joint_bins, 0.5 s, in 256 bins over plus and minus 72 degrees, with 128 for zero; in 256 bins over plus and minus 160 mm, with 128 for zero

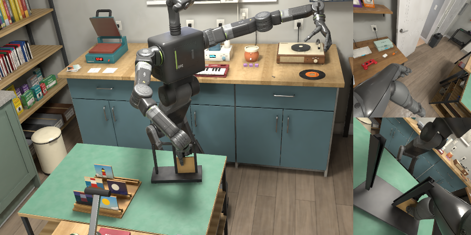R joints 78 39 -108 48 126 -92 -138, 457 -342 91, 1 0 -100, -78 63 -1, 7, tips 15 35 125, 24 56 126, 6 56 125, -10 43 56, -22 42 51. L joints -67 124 64 15 145 -92 -4, 499 574 450, -2 -74 -67, -94 -21 25, 96, tips 15 12 123, 21 -106 124, 4 -106 125, -13 -107 122, -28 -104 102. Torso joints 389. Base. Camera 1719 -1150 1215, -73 46 -50, 58 81 -9

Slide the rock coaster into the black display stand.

134 132 130 135 127 124 133 70 128 122 128 128 136 128 128 136 129 128 126 134 128 127 133 128 128 128 128 128 128 128 255 128 128 128 128 128 128 128 128 128 128 128 128 128 128 128 128 128 128 128
